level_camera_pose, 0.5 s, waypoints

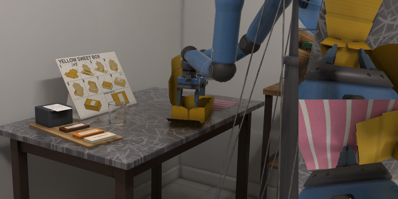R 279 497 2338, -1 100 -5, -26 -5 -96, 5. L 175 445 1979, -2 100 1, -95 -2 30, 66. Base. Camera 1271, 0 21 98, 100 -1 0
R570624835499600495474495404005 L544611745498600501405498530066 B500500500

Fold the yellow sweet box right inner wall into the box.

R569621832493598484475483405032 L544615744500600500405500530068
